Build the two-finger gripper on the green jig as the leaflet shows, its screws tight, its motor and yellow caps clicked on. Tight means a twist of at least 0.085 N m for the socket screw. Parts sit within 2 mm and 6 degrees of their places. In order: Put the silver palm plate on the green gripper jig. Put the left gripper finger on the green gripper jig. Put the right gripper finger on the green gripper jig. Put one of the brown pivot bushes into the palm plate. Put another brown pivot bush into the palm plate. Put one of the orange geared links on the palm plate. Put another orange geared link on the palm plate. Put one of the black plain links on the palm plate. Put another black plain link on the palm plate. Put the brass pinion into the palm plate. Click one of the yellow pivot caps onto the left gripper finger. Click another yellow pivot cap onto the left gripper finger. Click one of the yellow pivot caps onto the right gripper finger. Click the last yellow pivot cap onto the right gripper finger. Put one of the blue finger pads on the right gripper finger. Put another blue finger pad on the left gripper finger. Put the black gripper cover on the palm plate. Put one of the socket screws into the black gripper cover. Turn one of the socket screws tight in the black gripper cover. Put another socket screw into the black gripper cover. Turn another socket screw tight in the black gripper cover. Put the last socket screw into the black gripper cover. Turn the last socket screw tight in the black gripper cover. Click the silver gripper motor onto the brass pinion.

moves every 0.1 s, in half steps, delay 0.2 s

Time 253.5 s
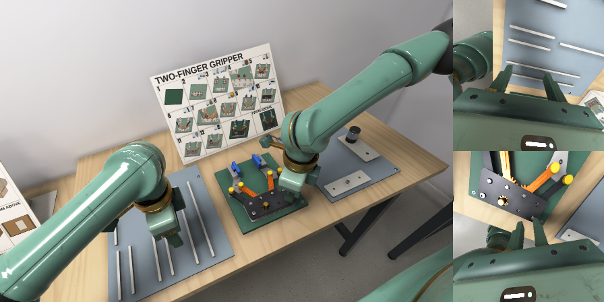C546 R530621326499600501540500592020e595543349 L458613303500600500461500592064e417568245

R557508518500408500500
R558508520499408498500
R558508520501410497500
R558508520502410499500
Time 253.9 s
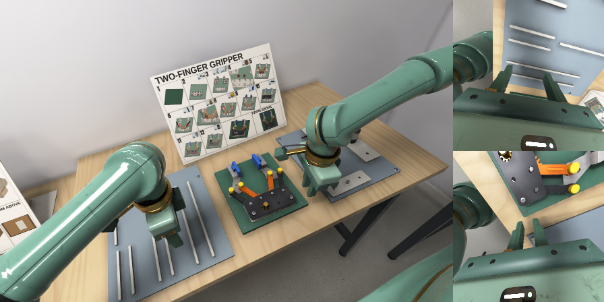C546 R542622331499600500473500596020e611551351 L458613303500600500461500592064e417568245

R558506520500408500500
R557506518500408500500
R557508518502410499500
R555508519502410499500
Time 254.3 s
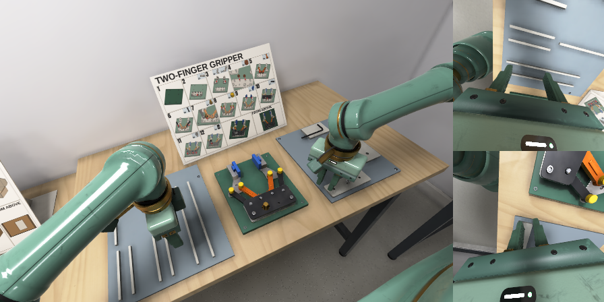C546 R554624335499600499419499558020e626558349 L458613303500600500461500592064e417568245

R556508521501410497500
R550508516501420497500
R540508514500436500500
R525512509500458500500
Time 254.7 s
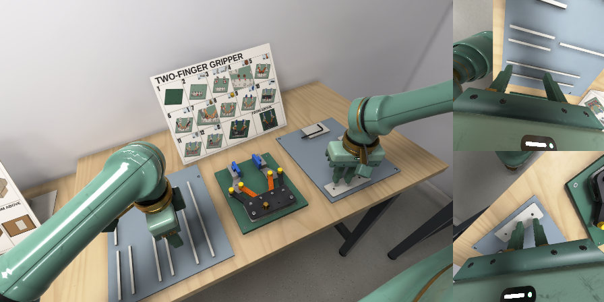C546 R566626339499600499400499495020e639563344 L458613303500600500461500592064e417568245

R512516504500478500500
R504512500
hold
hold
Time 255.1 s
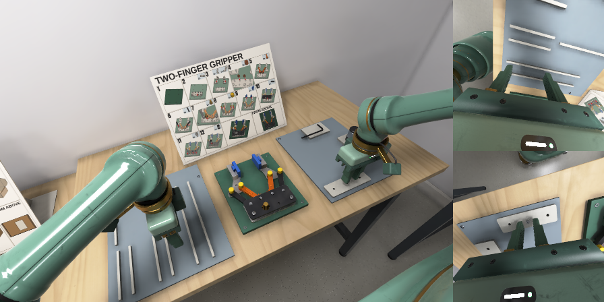C546 R572628342500600499408499462020e645566340 L458613303500600500461500592064e417568245

hold
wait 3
R500510500500498500500
R499520503
R501516502
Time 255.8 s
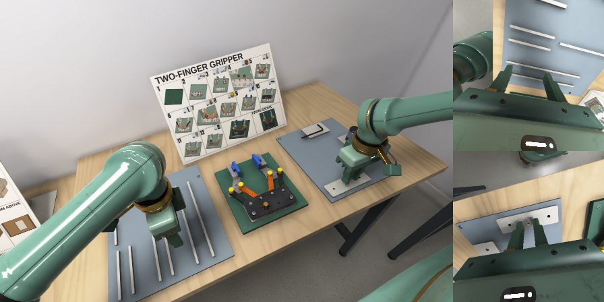C546 R572629342500600499408499461020e645566340 L458613303500600500461500592064e417568245

R500506500502500499500
hold
hold
hold
